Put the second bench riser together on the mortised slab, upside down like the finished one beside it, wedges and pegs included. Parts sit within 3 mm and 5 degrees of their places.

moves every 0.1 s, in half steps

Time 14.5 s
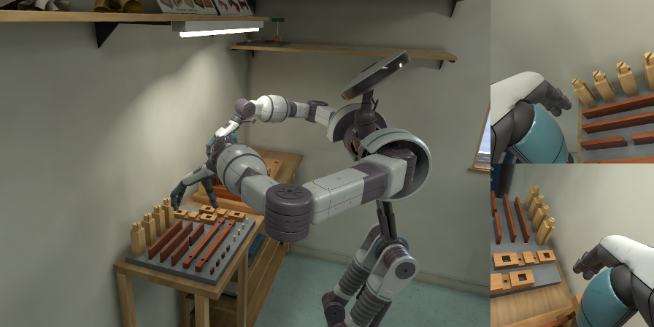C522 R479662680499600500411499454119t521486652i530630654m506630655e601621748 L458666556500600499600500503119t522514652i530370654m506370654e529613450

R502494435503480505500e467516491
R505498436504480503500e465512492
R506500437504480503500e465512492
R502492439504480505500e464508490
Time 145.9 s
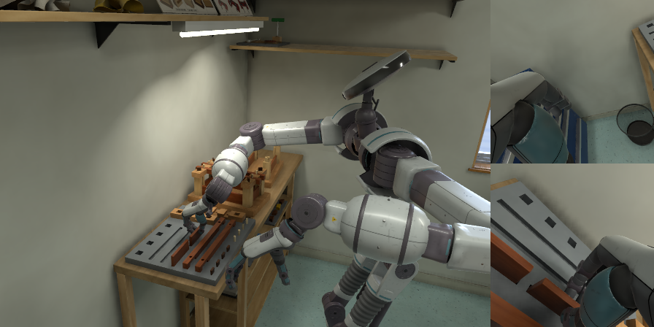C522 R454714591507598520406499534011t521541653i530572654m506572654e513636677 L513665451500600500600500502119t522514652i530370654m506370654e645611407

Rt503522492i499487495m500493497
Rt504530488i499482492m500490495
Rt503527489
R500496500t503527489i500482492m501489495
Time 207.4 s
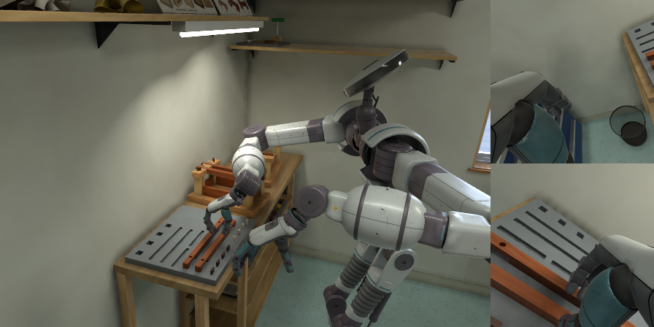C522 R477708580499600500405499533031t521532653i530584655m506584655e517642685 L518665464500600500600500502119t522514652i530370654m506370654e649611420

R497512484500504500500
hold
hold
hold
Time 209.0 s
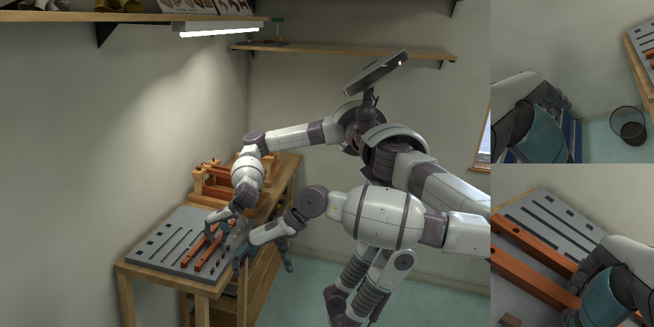C522 R477718578499600500406499534016t521540652i529576654m506576654e518648681 L517665464500600500600500502119t522514652i530370654m506370654e649611420

Ri500481493
Rt503529489
R500498500t503527490i500482493
R500486500t502525491i500484494m500491496
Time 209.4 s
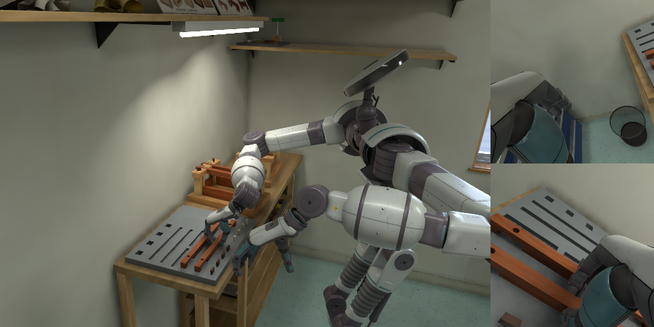C522 R477718578500600500406499534016t521540653i530576654m506576654e518647681 L518665464500600500600500502119t522514652i530370654m506370654e650611420

R500472500t502524492i500485495
R500462500t502523492i500486495m500492496
R500464500t502522493m500492497
R500478500i499487495
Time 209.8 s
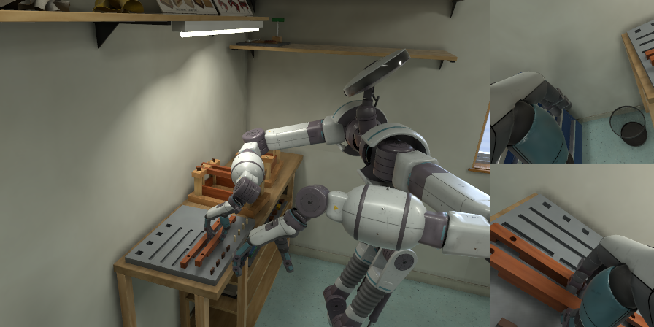C522 R477712578499600500406499534016t521540653i530576654m506577654e517645682 L518665464500600500600500502119t522514652i530370654m506370654e650611420

R500492500
Rt502522493
hold
R503494505
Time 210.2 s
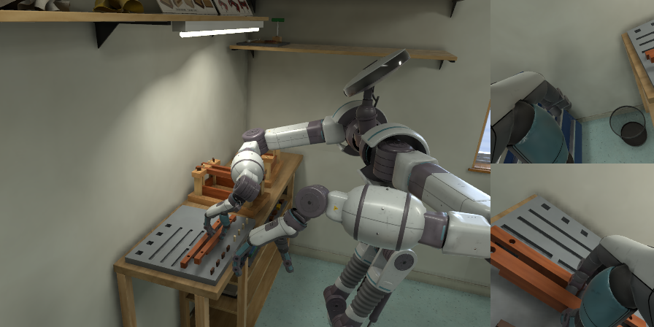C522 R477711578499600500406499534016t521540653i530576654m506576654e517645682 L517665464500600500600500502119t522514652i530370654m506370654e649611420

R509468533e505476533
R515436564501498502500e513458565
R517418583e522448583
R521418585501500502500e528450582
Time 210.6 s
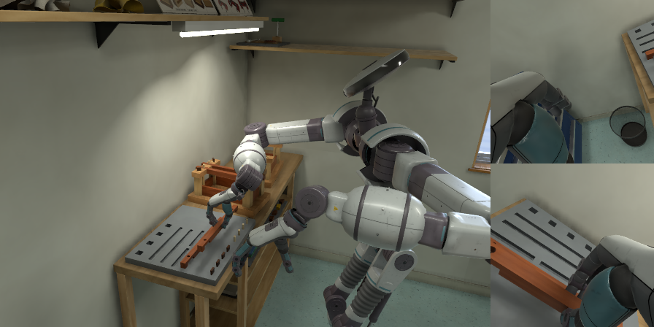C522 R479700588498600501406498533016t521540653i530576654m506576654e519638693 L517665464500600500600500502119t522514652i530370654m506370654e650611420

R518416584501500502500e532450580
R518418583503500501500e536450580
R517418583503500501500e540450578
R518416583e546448578
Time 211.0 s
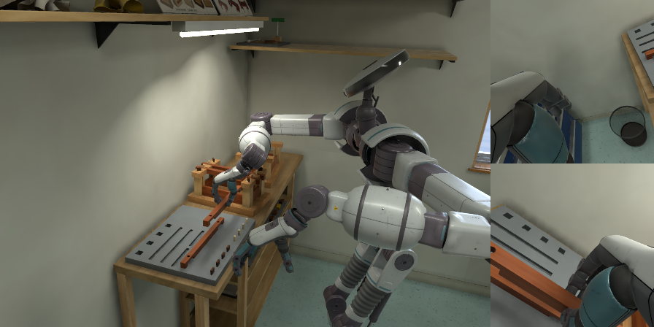C522 R483686603497600501406497533016t521540653i530576654m506576654e527628710 L518665464500600500600500502119t522514652i530370654m506370654e650611420

R520418584503500501500e550452576
R519418586e556452575
R520426588503498501500e564458578
R520432592e577462581
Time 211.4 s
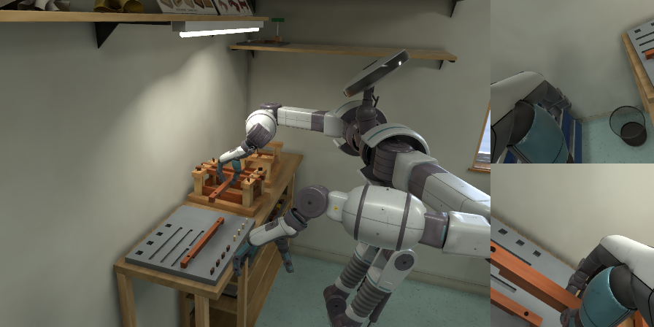C522 R487667623495600502406495533016t521540653i530576654m506576654e539618726 L518665464500600500600500502119t522514652i530370654m506370654e650611420

R522448601501500502500e589470584
R523464609501500502500e603478586
R526482614e613488583
R527490616501500502500e624492578
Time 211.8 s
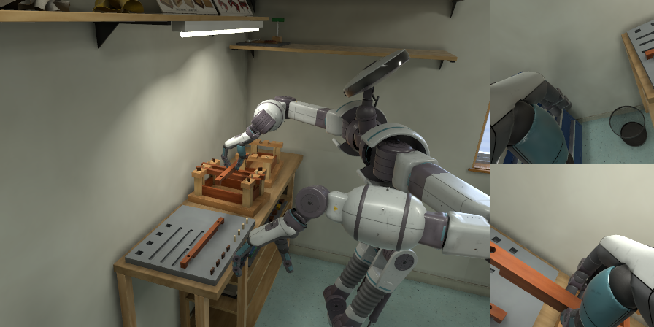C522 R492659645494600503406493532016t521540653i530576654m506576654e559614743 L517665464500600500600500502119t522514652i530370654m506370654e650611420

R527498616501500502500e633496574
R526498614e634494562
R524502615501500502500e637494554
R524500615502498504500
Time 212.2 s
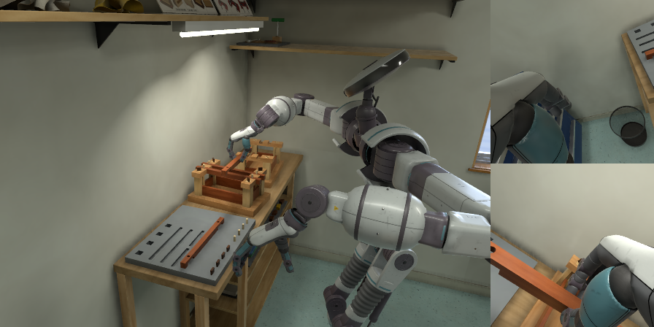C522 R497660668493600503406492532016t521540653i530576654m506576654e587613757 L518665464500600500600500502119t522514652i530370654m506370654e650611420

R527498616
R527498616502500504500
R527498616
R526500614502500504500
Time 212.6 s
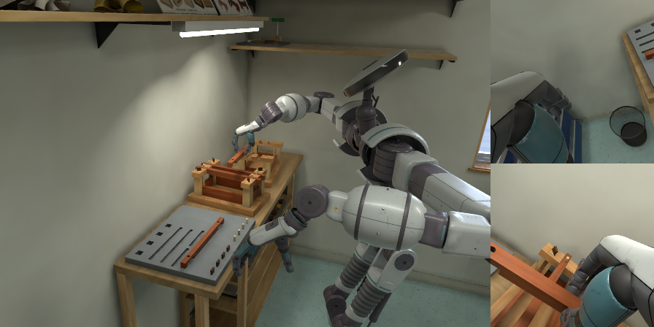C522 R502659692491599504405490531016t521540653i530576654m506576654e615611763 L518665464500600500600500502119t522514652i530370654m506370654e650611420

R526500614
R526500614502500504500e614494496
R527500616
R527500616502498504500
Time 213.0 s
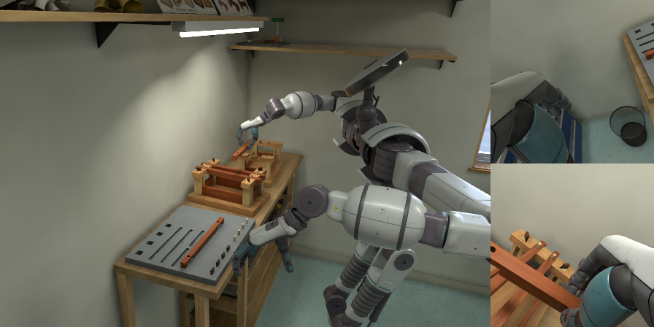C522 R507659716489599505406488531016t521540653i530576654m506576654e639609762 L517665464500600500600500502119t522514652i530370654m506370654e650610420

R527508616
R526510614502500504500
R527518611502500504500e569496482
R527524611502500504500e558498483
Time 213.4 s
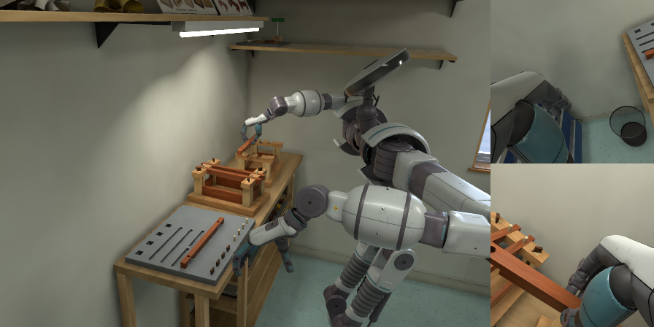C522 R512661736487599505405486530016t521540653i530576654m506576654e656607759 L518665464500600500600500502119t522514652i530370654m506370654e650611420

R526530610502500504500e550498485
R524530610e540494487
R526538610503500501500e531494490
R525536608502500504500e522494491
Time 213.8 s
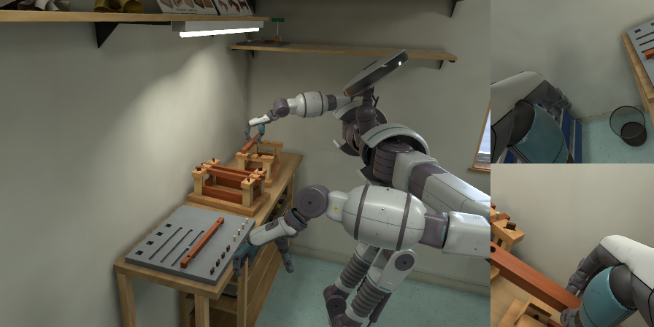C522 R517669762486599506406484529016t521540653i530576654m506576654e664606757 L518665464500600500600500502119t522514652i530370654m506370654e650611420

R525534608502500504500e519494493
R526536605502500504500e513496496
R521540590e502500499
R516540570
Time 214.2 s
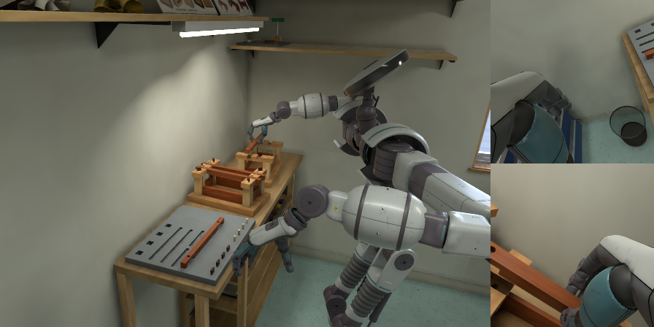C522 R522676783483598506406482528016t521540653i530576654m506576654e667606756 L518665464500600500600500502119t522514652i530370654m506370654e650611420

R509532538503500501500
R503514512
hold
hold
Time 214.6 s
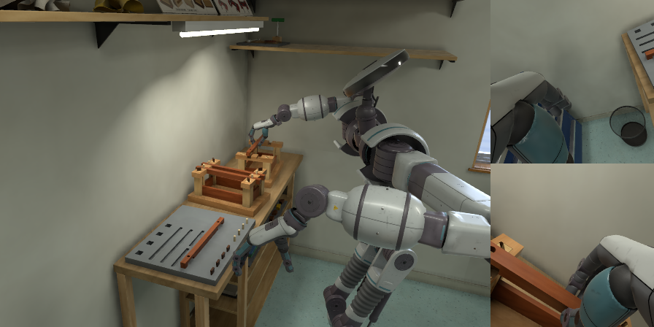C522 R523681788483598507406481528016t521540653i530576654m506576654e666606756 L517665464500600500600500502119t522514652i530370654m506370654e650611420

hold
hold
R498508501500498500500t501522493i500487496m500491496
R500514500
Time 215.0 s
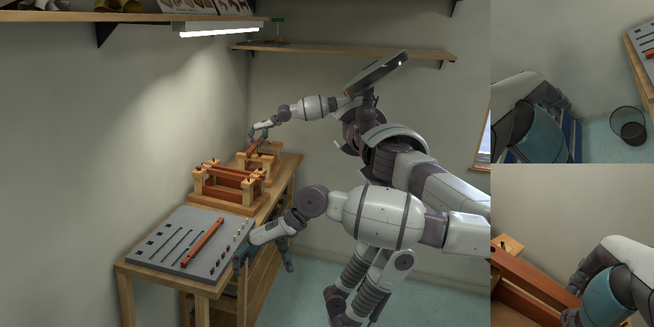C522 R523682788483598507406481527016t521540653i530576654m505576654e666606756 L518665464500600500600500502119t522514652i530370654m506370654e649611420

R502512499499498498500
R504504500
R504502500501500497500
R504500498500500496500t501521493i500488496
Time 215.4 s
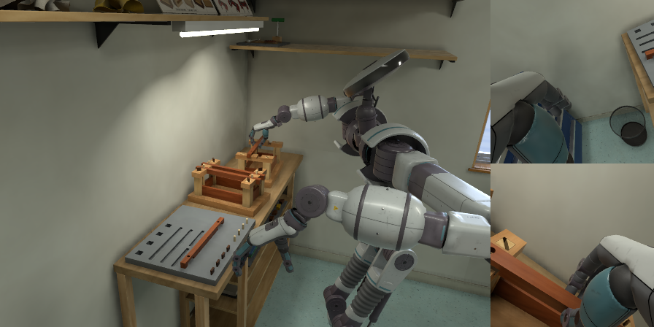C522 R524683788484598507405483527016t521540653i530576654m505576654e666605756 L518665464500600500600500502119t522514652i530370654m506370654e649611420

R499500498497500488500
R496502500493500481500
R490504503494500478500
R490506503495500480500
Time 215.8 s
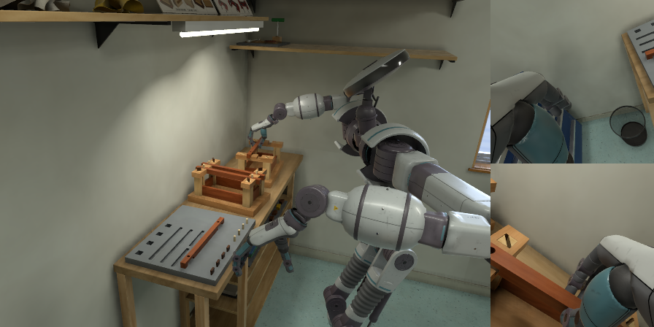C522 R523684788496600503404496527016t521540653i530576654m505576654e660604758 L517665464500600500600500502119t522514652i530370654m506370654e649611420

R494504501496500487500
hold
hold
hold
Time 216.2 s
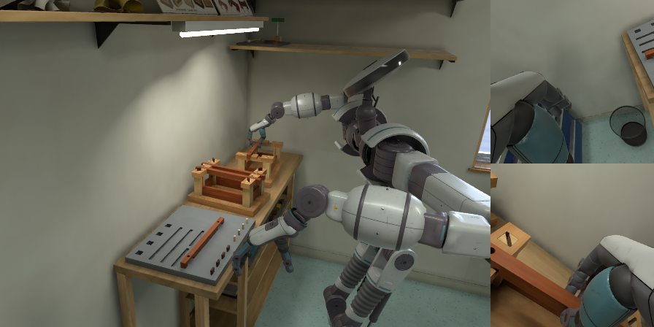C522 R523684788501600502404500527016t521540653i530576654m505576654e657605759 L518665464500600500600500502119t522514652i530370654m506370654e649611420

R498504501
R496508502498500501500
R496508502
R500504500
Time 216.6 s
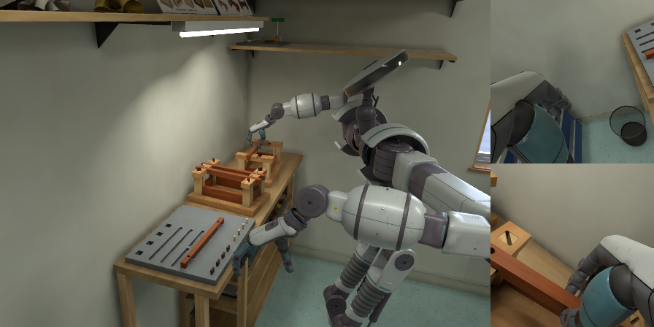C522 R523685788500600501404500527016t521540653i530576654m505576654e656605759 L517665464500600500600500502119t522514652i530370654m506370654e649611420

R500502496
R499502494
R497502493
R497502495
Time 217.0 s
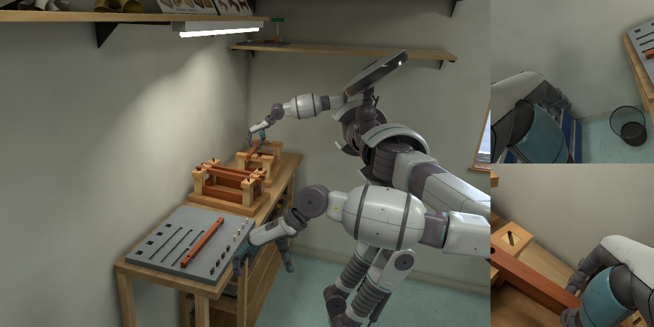C522 R523686787500600501404500527016t521540653i530576654m505576654e656605759 L518665464500600500600500502119t522514652i530370654m506370654e650611420

R499504498
R502504504
hold
hold
hold
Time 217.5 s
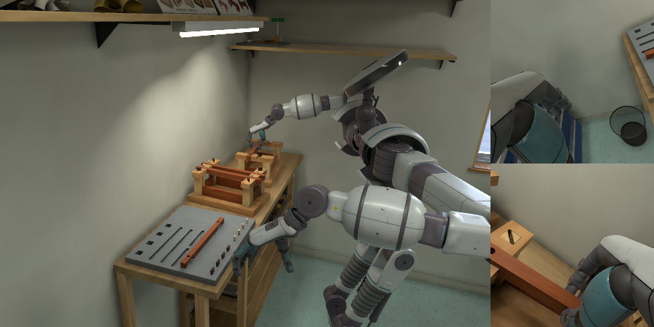C522 R523687787500600501404500527016t521540653i530576654m505576654e656605759 L518665464500600500600500502119t522514652i530370654m506370654e650611420

R500506500498500501500
R501512502e498510501
R501516502498500501500
R500512500t500516495i499491497m501493497
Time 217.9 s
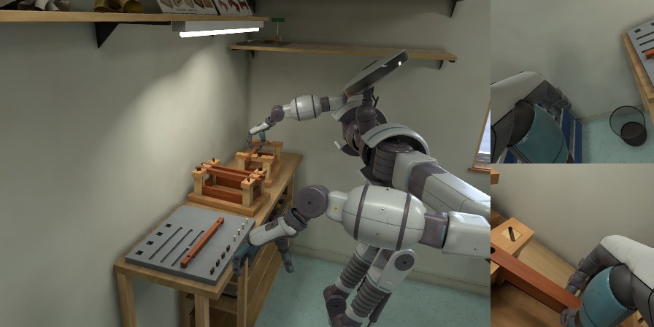C522 R523689787500600500404500527016t521540653i530576654m505576654e656606759 L518665464500600500600500502119t522514652i530370654m506370654e649611420

R500504500t500505498i500497499m500498499
R500498500t500499500i500501500m500501500
hold
Ri500501500m500501500
Rt500500499i500501500m500501500
Rt500498500i500503500m500503500
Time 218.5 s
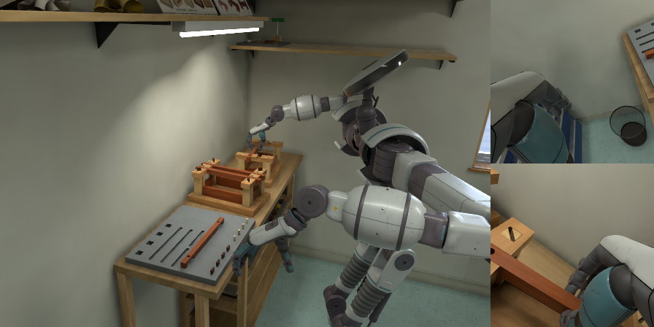C522 R523689787500600500404500527021t521537653i530578654m505578654e656606759 L518665464500600500600500502119t522514652i530370654m506370654e650611420

Rt500497500i500503500m500503500
Ri500502500
hold
R497478495t500497500i500502500m500503500
